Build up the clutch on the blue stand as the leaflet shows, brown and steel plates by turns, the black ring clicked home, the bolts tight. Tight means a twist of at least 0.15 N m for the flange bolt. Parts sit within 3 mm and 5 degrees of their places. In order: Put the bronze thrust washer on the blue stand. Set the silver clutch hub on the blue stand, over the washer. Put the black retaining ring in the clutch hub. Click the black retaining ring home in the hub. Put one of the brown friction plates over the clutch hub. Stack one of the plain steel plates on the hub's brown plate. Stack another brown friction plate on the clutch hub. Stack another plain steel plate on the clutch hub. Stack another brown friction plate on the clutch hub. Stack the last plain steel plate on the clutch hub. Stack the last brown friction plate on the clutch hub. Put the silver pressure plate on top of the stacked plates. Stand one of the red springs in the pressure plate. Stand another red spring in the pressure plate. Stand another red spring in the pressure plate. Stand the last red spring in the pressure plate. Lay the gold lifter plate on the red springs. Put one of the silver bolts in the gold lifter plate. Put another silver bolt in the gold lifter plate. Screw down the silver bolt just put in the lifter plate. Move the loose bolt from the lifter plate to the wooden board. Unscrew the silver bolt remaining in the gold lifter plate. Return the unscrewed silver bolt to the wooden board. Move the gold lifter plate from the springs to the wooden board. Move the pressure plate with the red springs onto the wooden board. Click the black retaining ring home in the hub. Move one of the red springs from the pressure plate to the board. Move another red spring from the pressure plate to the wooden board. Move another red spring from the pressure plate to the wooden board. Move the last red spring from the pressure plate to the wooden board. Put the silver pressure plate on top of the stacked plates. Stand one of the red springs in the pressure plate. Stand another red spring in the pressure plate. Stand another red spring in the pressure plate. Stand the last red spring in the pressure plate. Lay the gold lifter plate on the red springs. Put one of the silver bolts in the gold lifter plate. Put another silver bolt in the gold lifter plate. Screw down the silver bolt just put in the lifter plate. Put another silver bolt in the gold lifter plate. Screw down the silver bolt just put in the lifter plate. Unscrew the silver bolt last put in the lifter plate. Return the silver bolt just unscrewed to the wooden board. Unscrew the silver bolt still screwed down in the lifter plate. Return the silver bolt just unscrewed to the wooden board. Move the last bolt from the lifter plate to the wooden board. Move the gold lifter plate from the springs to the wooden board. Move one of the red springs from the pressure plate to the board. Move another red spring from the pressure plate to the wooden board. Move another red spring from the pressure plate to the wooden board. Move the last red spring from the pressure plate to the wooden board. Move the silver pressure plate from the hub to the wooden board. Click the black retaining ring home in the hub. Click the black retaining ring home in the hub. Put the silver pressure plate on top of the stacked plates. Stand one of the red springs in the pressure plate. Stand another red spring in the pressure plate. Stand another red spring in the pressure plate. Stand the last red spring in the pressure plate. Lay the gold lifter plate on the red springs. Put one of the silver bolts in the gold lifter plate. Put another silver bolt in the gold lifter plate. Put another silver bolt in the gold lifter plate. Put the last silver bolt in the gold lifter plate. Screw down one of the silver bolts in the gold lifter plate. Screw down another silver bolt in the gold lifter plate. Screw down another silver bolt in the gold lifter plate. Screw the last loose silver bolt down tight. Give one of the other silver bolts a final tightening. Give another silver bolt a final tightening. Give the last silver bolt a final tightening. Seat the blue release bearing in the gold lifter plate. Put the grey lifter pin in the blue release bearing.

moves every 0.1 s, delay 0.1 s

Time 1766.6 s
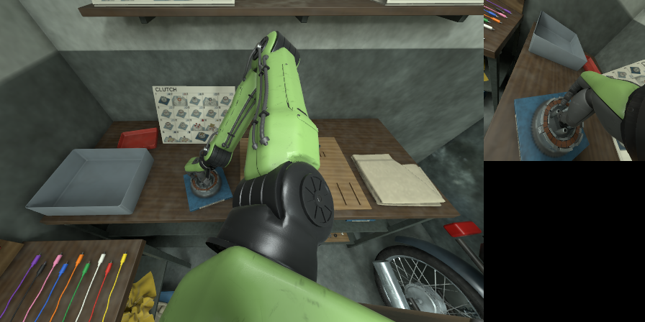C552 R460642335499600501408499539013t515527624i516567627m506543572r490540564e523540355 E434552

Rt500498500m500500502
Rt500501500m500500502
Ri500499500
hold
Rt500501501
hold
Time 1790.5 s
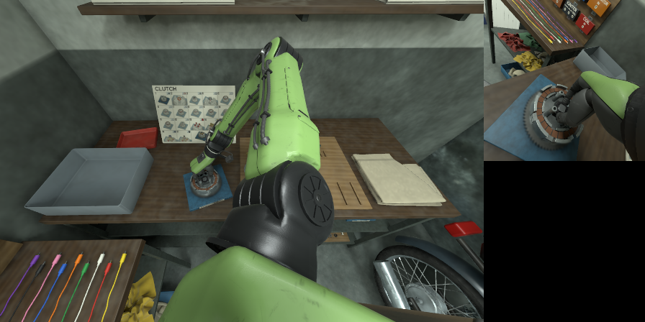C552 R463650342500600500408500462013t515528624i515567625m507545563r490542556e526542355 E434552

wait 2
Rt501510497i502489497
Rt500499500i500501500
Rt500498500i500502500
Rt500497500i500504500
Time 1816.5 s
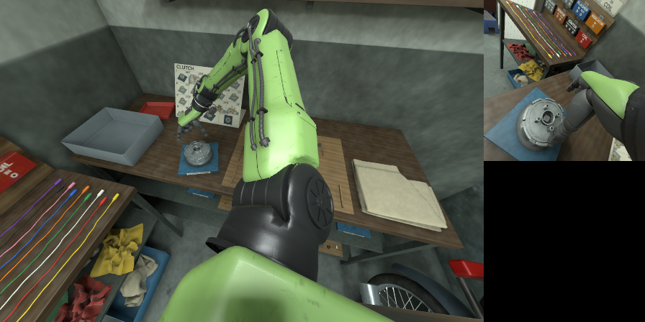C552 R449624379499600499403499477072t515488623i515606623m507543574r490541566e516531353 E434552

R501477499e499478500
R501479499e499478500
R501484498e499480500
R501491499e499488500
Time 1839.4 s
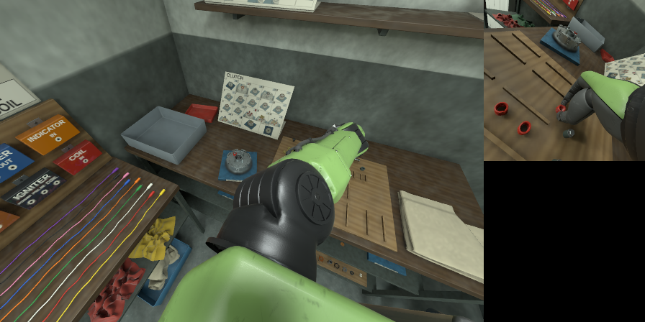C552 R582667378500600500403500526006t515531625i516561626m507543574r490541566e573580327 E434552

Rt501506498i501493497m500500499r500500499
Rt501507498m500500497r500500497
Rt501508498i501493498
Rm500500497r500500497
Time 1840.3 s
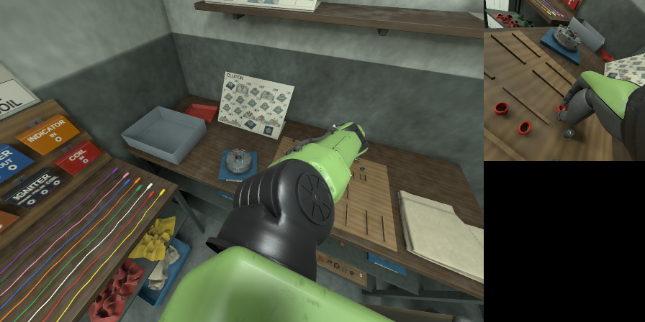C552 R582667378500600500403500526004t515532624i516559626m507543568r490541560e573580327 E434552

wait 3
R500497500e500496500
R500491500e500490500
R499483499e500483500
R499477499e500478500
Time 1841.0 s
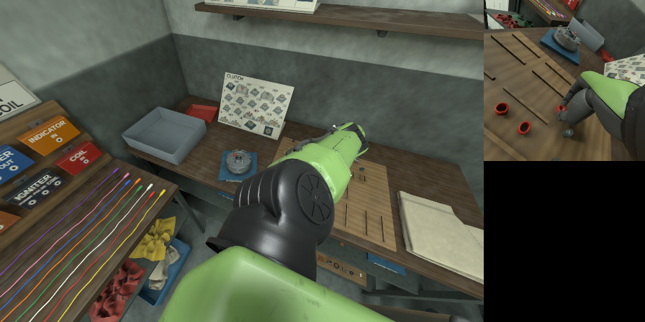C552 R583667378500600500403500526004t515532624i516559626m507543567r490542560e573580327 E434552

R499473499e500476501
R499472499e499477501
R500475499e500477501
R499481499e500478499
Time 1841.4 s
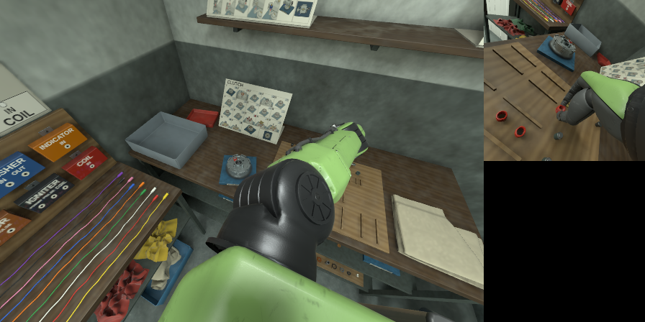C552 R583666378499600499403499525004t515532624i516559626m507543567r490542560e573580327 E434552

R499488499e501484499
hold
hold
hold
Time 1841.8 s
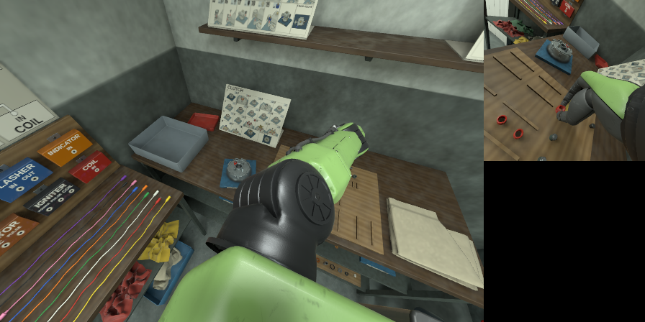C552 R582668378500600500403500526004t515532624i516559626m507543567r490542560e573580327 E434552

hold
hold
R489499501500496500500
R477499504499492501500
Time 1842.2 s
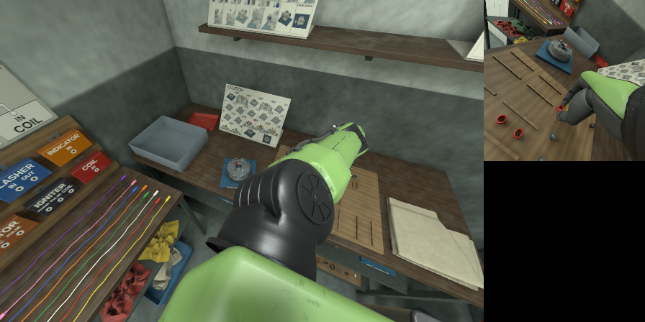C552 R582668378500600500403500526004t515532624i516559626m507543567r490542560e573580327 E434552

R465500506499490501500
R458500506499488500500
R453499505499486500500
R451498503499486501500
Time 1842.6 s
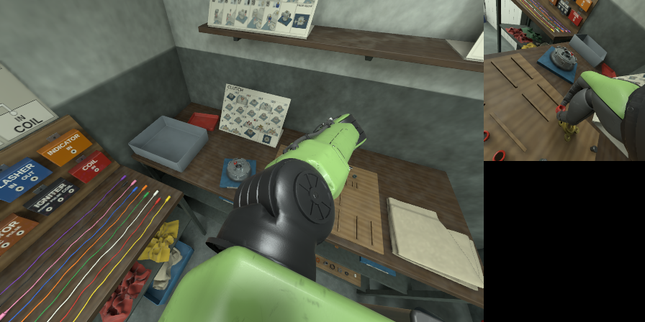C552 R569668380499600498401499511004t515532624i516559626m507543567r490542560e571575332 E434552

R450497501499486501500
R450495500499486501500
R451494499499487501500
R451493498499487501500
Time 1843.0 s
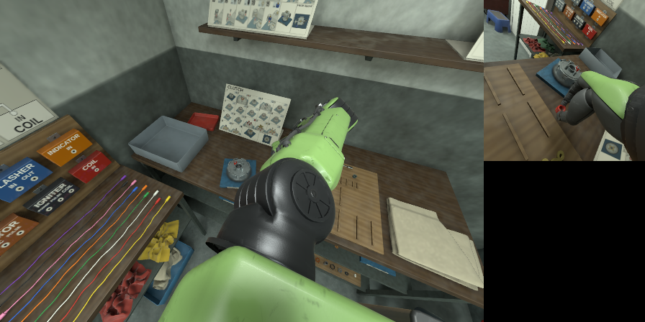C552 R547667381499600497401498490004t515532624i516559626m507543567r490542560e564569339 E434552

R451491495498487501500
R451490493498487501500
R452491491499488501500
R454493489499489501500
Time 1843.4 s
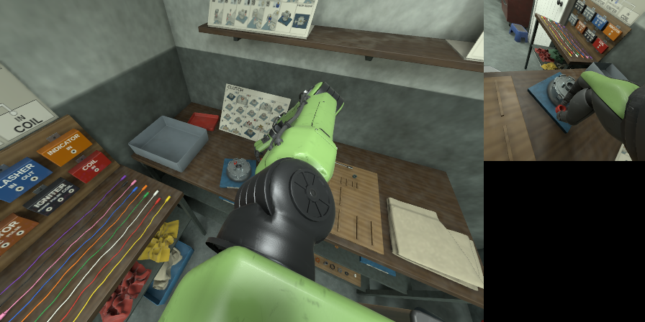C552 R526663379499600494404497471004t515532624i516559626m507543567r490542560e554562346 E434552

R459497486501490500500
R466501485502492500500
R476504487503495500500
R485505490503497500500
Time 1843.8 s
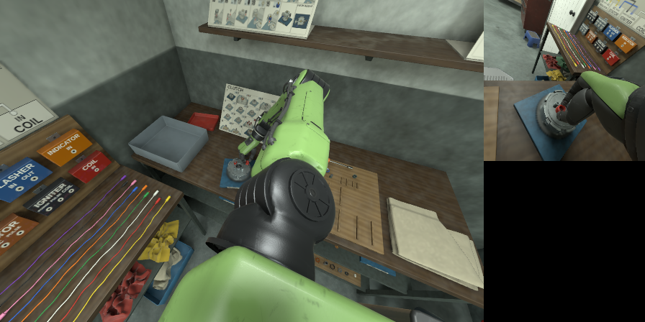C552 R508662374500600495410498457004t515532624i516559626m507543567r490542560e545557351 E434552

R492505493503498500500
R496503496
hold
R499500499
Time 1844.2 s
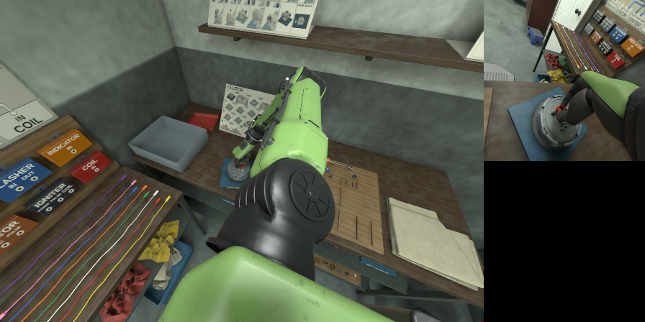C552 R504664371500600499411500454004t515532624i516559626m507543567r490542560e543556351 E434552

hold
hold
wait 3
R499502500500503500500
R499503500500506500500
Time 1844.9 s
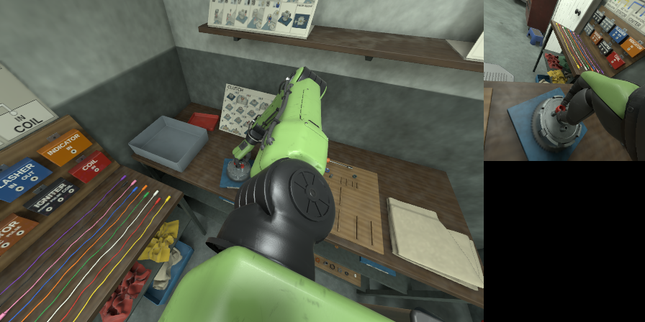C552 R504664371500600499411500454004t515532624i516559626m507543567r490542560e544556351 E434552

R499503500500505500500
R499502500500503500500
R499501500500502500500
hold
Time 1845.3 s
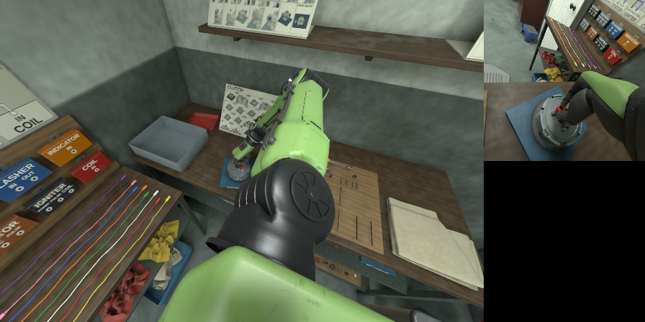C552 R503665371500600500408500460004t515532624i516559626m507543567r490542560e545557351 E434552

hold
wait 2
R500501500
R500502500
R500503500
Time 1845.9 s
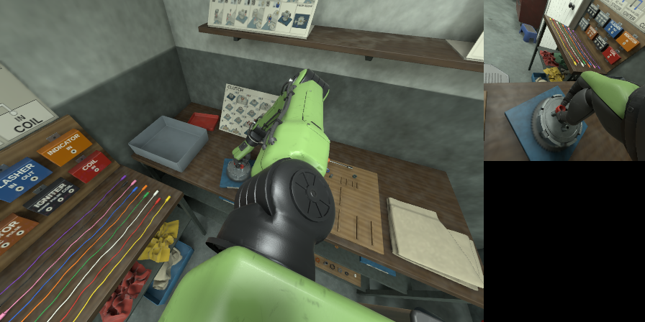C552 R503665371500600499408500461004t515532624i516559626m507543567r490542560e545557351 E434552

R500503500
R500504500
R500504500
R499504499
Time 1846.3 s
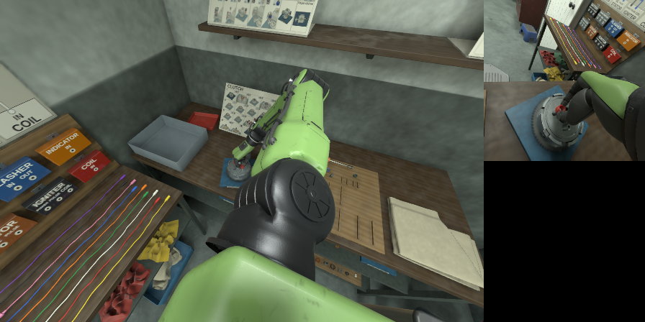C552 R503665371500600499408500461004t515532624i516559626m507543567r490542560e545557351 E434552

R499504500
R500504500
R500504500
R500504500
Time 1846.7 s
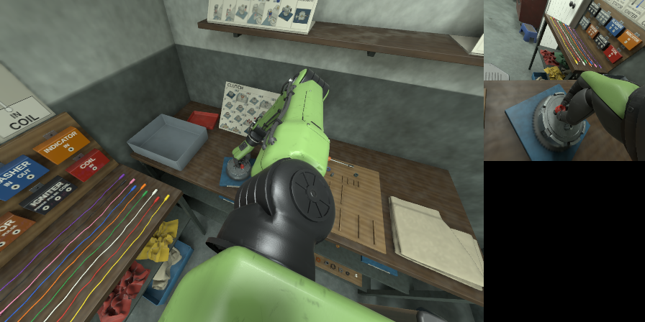C552 R503665371500600499408500461004t515532624i516559626m507543567r490542560e545557351 E434552

R499504500
R499504500
R499503500
hold
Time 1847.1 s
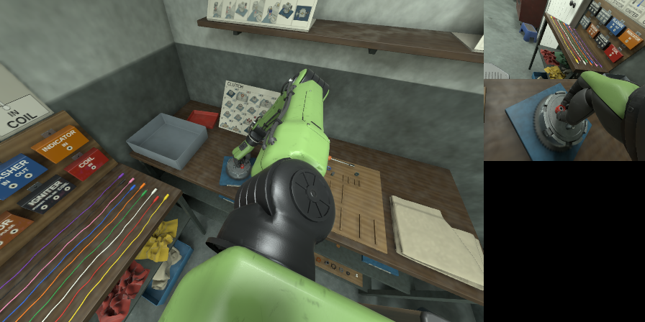C552 R503665371500600499408500461004t515532624i516559626m507543567r490542560e545557351 E434552

R500501499
hold
hold
hold
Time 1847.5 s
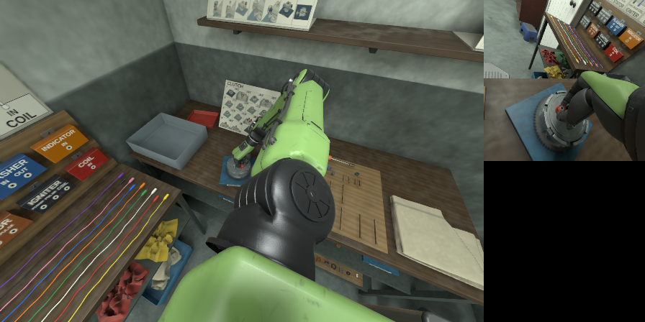C552 R503665371500600499408500461004t515532624i516559626m507543567r490542560e545557351 E434552

Rt500505499i501495499r500500499
Rt500501500i500499500r500500499
Rt500499500i500501500r500500501
Rt500498500i500502500r500500501
Rt500497500i499503500
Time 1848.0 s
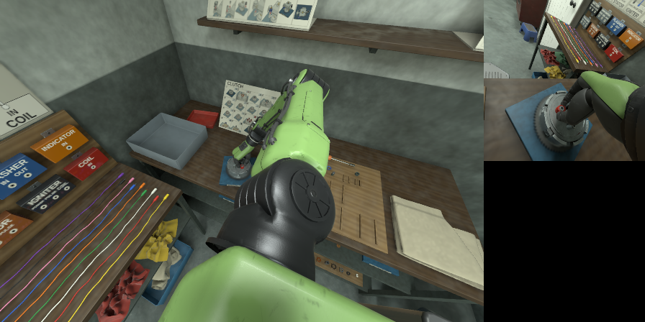C552 R503665371500600499408500461006t515530625i516559626m507543567r490542559e546557351 E434552

Rt500496500i499505500
Ri499506500m500500502r500499503
Rt500499500i500505499r500499504
Ri500502499r500499505
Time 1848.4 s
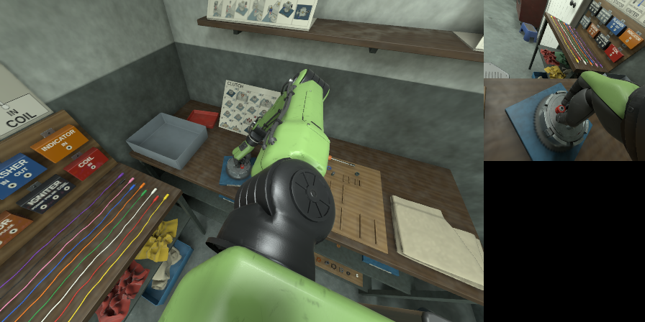C552 R503665370500600499408500461012t515527625i515564626m507543568r490541560e546557350 E434552

Rt500501500m500500502
hold
Rm499500502r500500501
Rm499500502
Rm500500502
Rm500500502
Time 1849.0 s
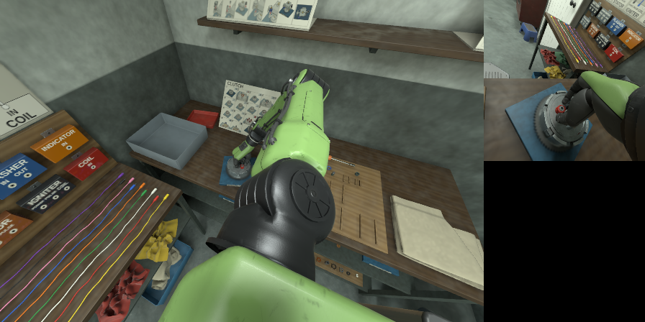C552 R503665371500600499408500461013t515527625i515566625m506543572r490540566e546557350 E434552

R500499500m500500502
R500494500e500494500
R499486500e500486500
R499479499m500501501e500480500
R500478499e501479500
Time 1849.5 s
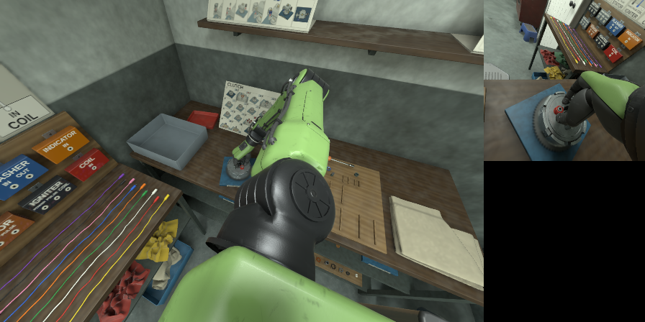C552 R503665371500600499408500461012t515527625i515566625m506543573r490540566e545557350 E434552

R501482499e501483500
R501491499
R500498500
hold
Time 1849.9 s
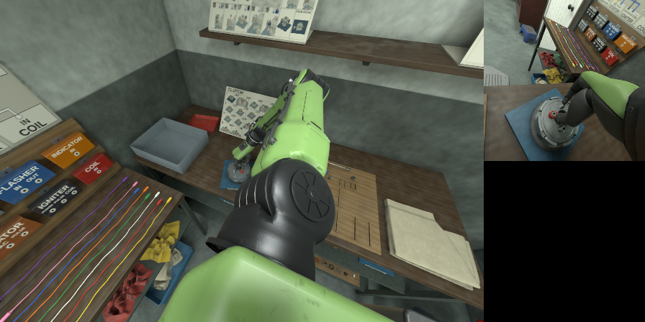C552 R503665371500600499408500461013t515527625i515566625m506544574r490540566e546557351 E434552

hold
hold
R510500504499502501500t500499500i500501500
R523501509498505501500
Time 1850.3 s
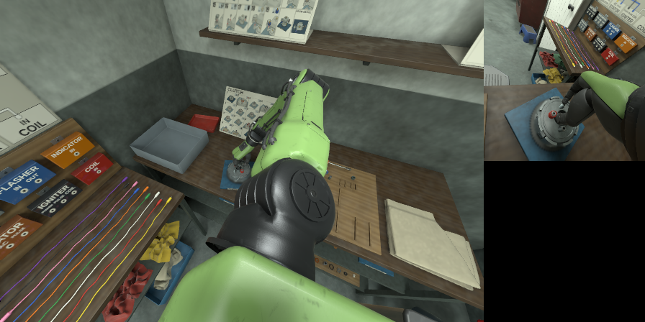C552 R503665371500600499408500461013t515527625i515566625m506544574r490540566e546557350 E434552

R535503512497507501500
R543505511497509501500
R548509506499510500500
R548512501500510499500
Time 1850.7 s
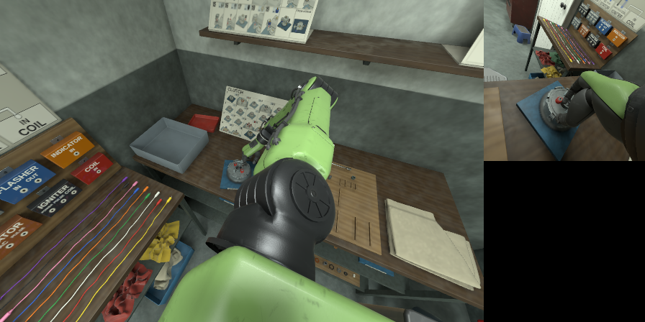C552 R517666375498600496405497470014t515526625i515567625m506544574r490540566e553561347 E434552

R548514496501510499500
R548516493501510499500
R548516491501510499500
R547515490501509499500
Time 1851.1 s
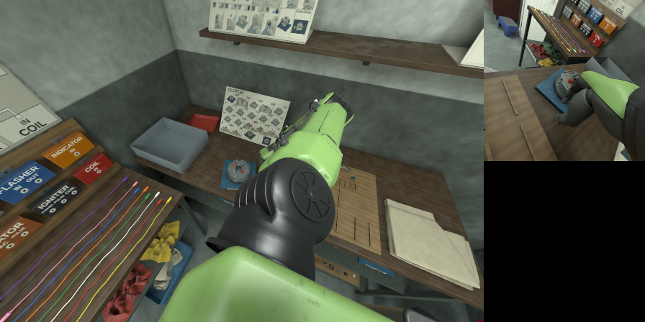C552 R538672374498600497401498485014t515526625i515567625m506544574r490540566e564568339 E434552

R547513488501509498500
R547512487501509498500
R547510486502510497500
R547509484501509497500
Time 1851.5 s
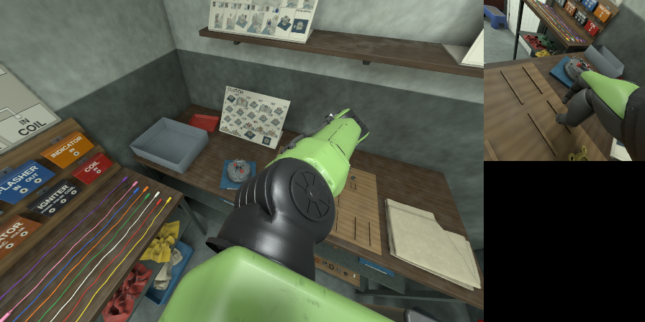C552 R559678369500600498400500499014t515526625i515567625m506544574r490540566e572574330 E434552

R546507481500508497500
R544504479499508498500
R539502478498508499500
R532502478499508500500
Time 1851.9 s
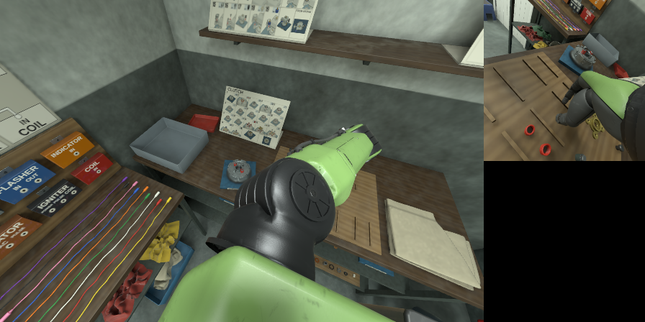C552 R579681361503600498401503512014t515526625i515567625m506544574r490540566e579579322 E434552

R521504482500507502500
R511506487501505503500
R504507493501503502500
R501505496500502501500
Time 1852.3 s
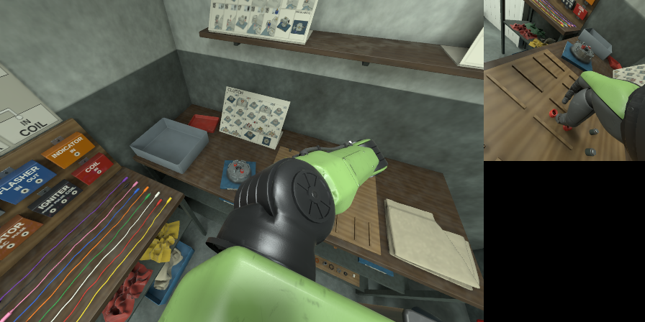C552 R589684354500600498403500522014t515526625i515567625m506544574r490540566e581585315 E434552

hold
hold
R501500500
hold
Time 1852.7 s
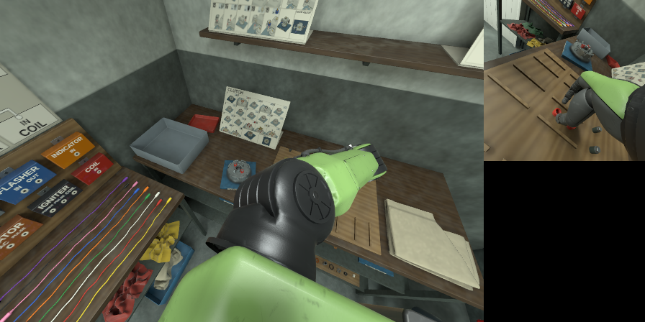C552 R589685352499600498403499524014t515526625i515567625m506544574r490540566e581586313 E434552

R500500500
hold
hold
hold
R500504499501502500500
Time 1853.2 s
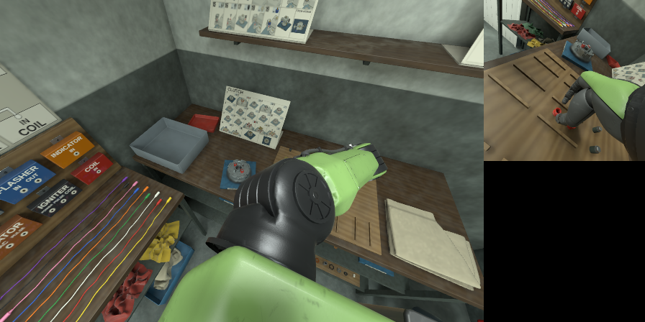C552 R589684352499600498403499524014t515526625i515567625m506544574r490540566e581586313 E434552

R500509499501504500500
R500510499501505499500
R500508500501504499500
R500506499501503500500
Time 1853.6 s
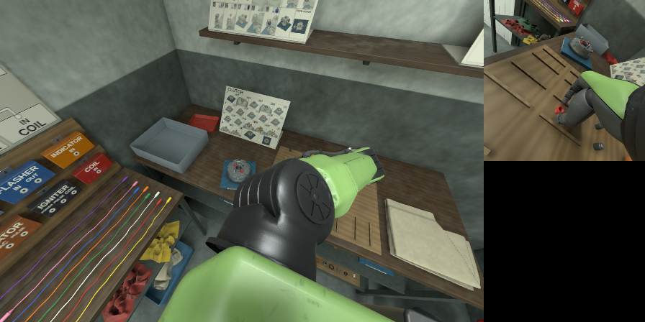C552 R589688352500600499404500530014t515526625i515567625m506544574r490540566e581588312 E434552

R500504499501502500500
hold
hold
Rt500505500i500496500
Rt500506500
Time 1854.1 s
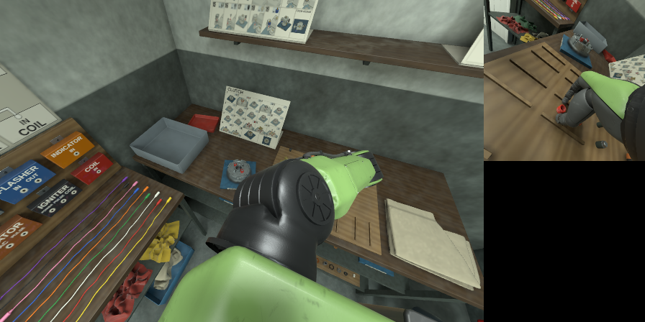C552 R589689352499600500405499532014t515526625i515567625m506544574r490540566e581590311 E434552

Rt500506500i500496500
Rt500505500i500495500
Rt500505500i500495500
Rt500505500i501495500
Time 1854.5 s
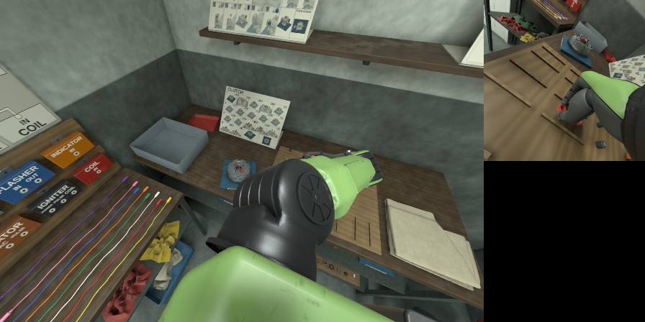C552 R589689352499600500405499532006t515532625i515563625m506544574r490540566e581590311 E434552

Rt500504499i501497499m500500499
R500500500t500506498i501495498m500500497r500500497
hold
Rt501509498i501492498m500500497r500500497
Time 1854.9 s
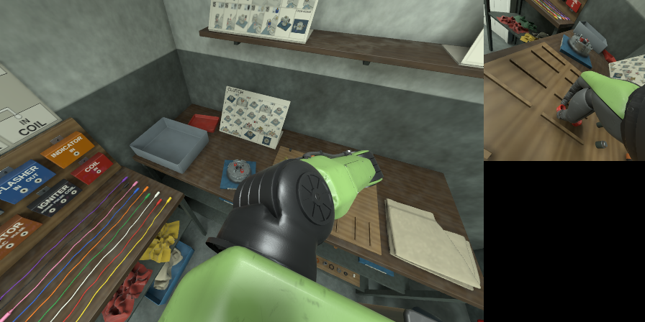C552 R589689352500600500405499532004t515534625i516562626m506544573r490540565e581590311 E434552

Rt501508498m500500497r500500497
hold
Rm500500497r500501497
hold
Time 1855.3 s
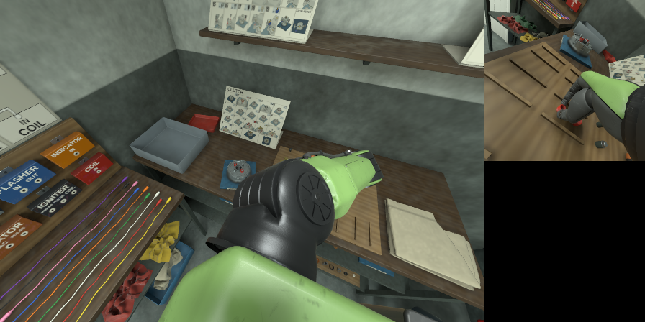C552 R589689352500600500405499532003t515534625i516561626m506544570r490540561e581590311 E434552

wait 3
R500500500m500500498
hold
hold
R500495500499499500500
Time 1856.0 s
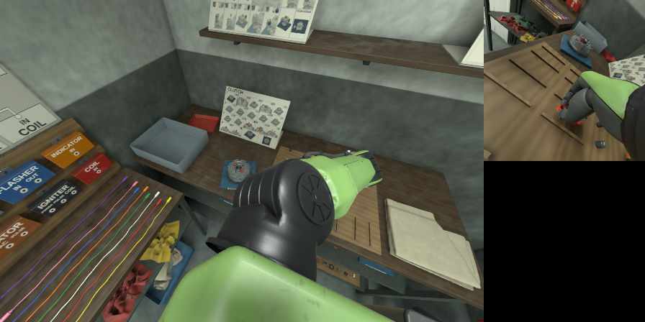C552 R589689352500600500405499532003t515534625i516561626m507544566r490541559e581590311 E434552

R500490501498498501500
R498486504495499500500
R494485508492502499500
R483487521492505498500
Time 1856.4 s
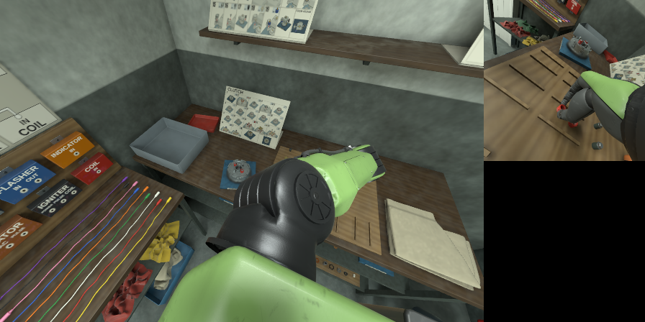C552 R589685353500600495405501531003t515534625i516561626m507544566r490541559e581587313 E434552

R473489532493508496500
R466492537494508495500
R463495536496508495500t502508498
R460498534498508495500
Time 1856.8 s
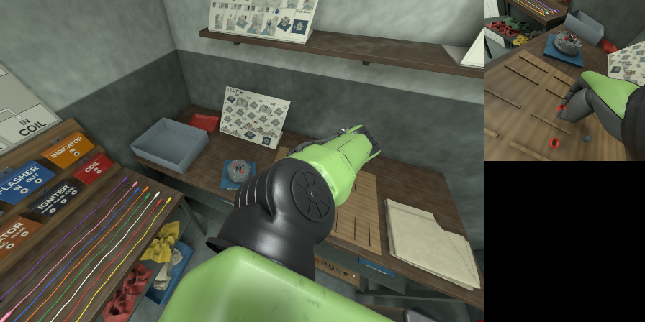C552 R577681366504599484409510540003t515534625i516561626m507544566r490541559e578579323 E434552

R459498532500508494500
R457500529502509494500
R456501525503510494500
R457502519504511494500
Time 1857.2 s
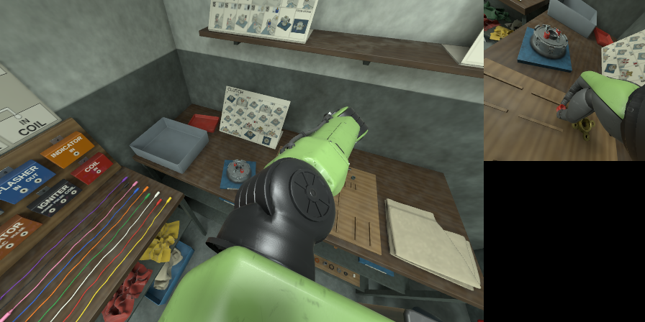C552 R559680379511598483416518552003t516534625i516561626m507544566r490541559e571573333 E434552

R459503514505511494500
R464504508506511494500
R469504502507510495500
R474503496507510495500
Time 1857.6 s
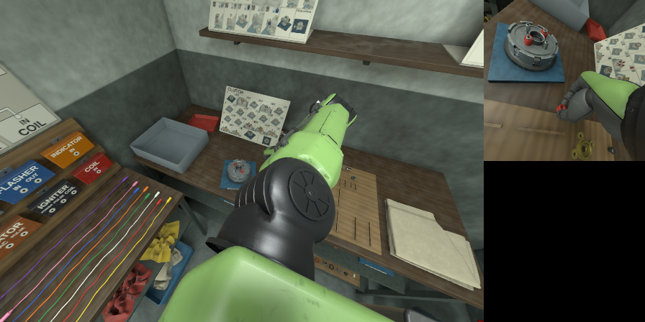C552 R543681385517598488428521566003t516534625i516561626m507544566r490541559e564568339 E434552

R477501492507510495500
R479500488508509496500
R480498485508508496500
R481496482507509496500
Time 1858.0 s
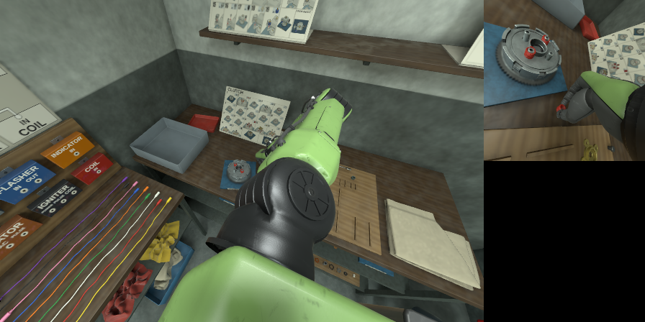C552 R533682381523597496439517578003t516534625i516561626m507544566r490541559e561566342 E434552

R482493479507508497500
R480490476507508498500e496498503
R479486472507507499500e495497503
R475482470506506500500
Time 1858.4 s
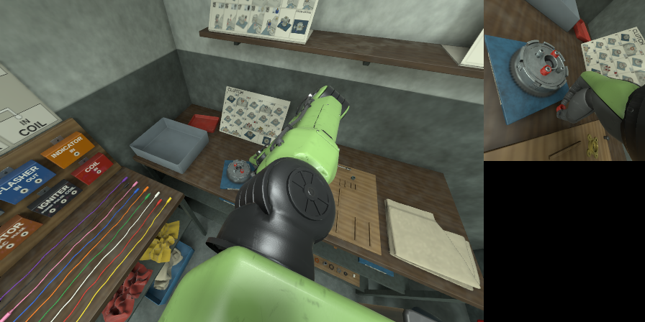C552 R524679371527596503450511586003t516534625i516561626m507544566r490541559e559564343 E434552

R471477471505505502500
R466476478504503505500
R461478489503501508500
R459484506500498510500
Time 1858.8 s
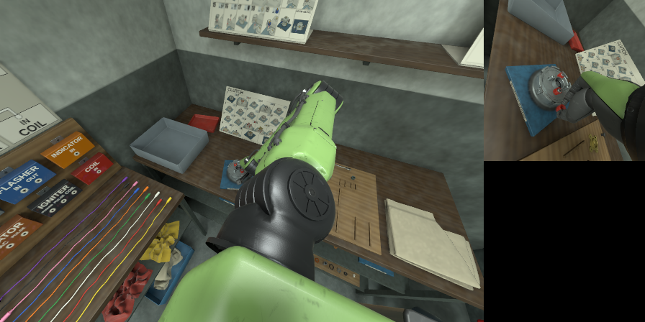C552 R511669361522597508456502590003t516534625i516561626m507544566r490541559e555562346 E434552

R461491519498496511500
R469498523496495511500
R481503520495496509500
R492505514495496507500
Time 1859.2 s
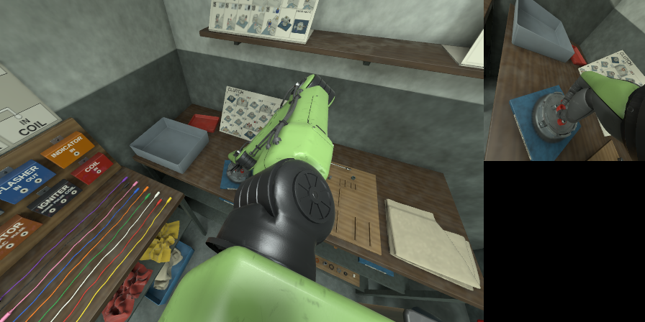C552 R496666368506600506451498587003t516534625i516561626m507544566r490541559e550560348 E434552

R497504508496497505500
R499503504
R499502502499499502500
hold
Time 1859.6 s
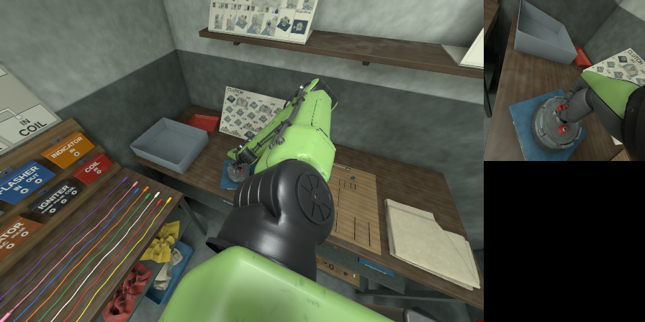C552 R494668371501600501448500585003t516534625i516561626m507544566r490541559e552562347 E434552

R500500501
hold
hold
hold
hold
